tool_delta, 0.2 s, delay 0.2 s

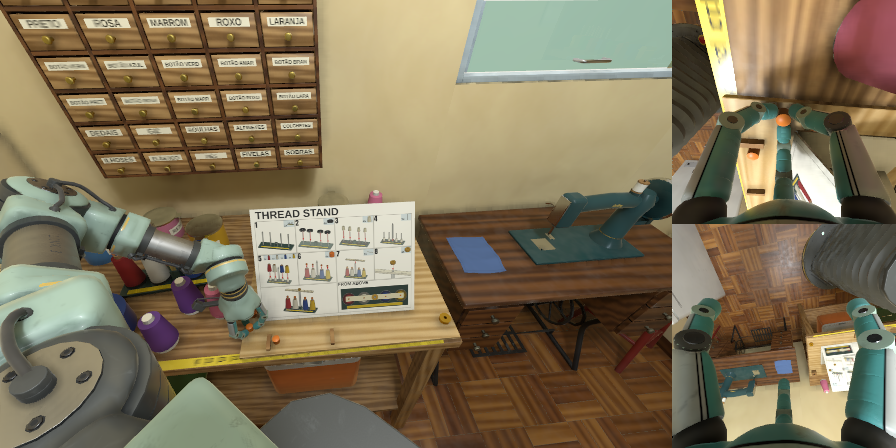R 455 131 -18, 0 100 0, -82 0 57, 142, tips 0 -82 147, 71 41 147, -71 41 147. L -228 670 381, 0 100 0, -65 0 76, 17, tips 0 15 147, 14 -8 147, -15 -9 147. Base. Camera 1536, 0 65 76, 100 0 0

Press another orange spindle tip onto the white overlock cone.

R500500500m500500500 L500500500500500500483t500486493i483510490m517510490 B500500500
